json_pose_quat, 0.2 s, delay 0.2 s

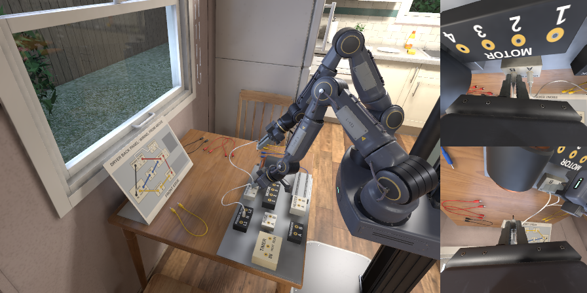R 519 -105 184, 60 22 -77, -35 94 -1, 11. L 508 19 50, 59 -17 -79, 28 96 0, 10. Base. Camera 363 881 837, 28 -78 -56, -94 -35 2
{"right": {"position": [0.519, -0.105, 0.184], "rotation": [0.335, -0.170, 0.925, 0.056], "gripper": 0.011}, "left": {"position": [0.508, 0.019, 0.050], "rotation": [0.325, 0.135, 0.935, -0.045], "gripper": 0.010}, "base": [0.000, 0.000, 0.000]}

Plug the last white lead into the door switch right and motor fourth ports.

{"right": {"gripper": 0.000}, "left": {"rotation": [0.319, 0.136, 0.937, -0.045], "gripper": 0.025}}
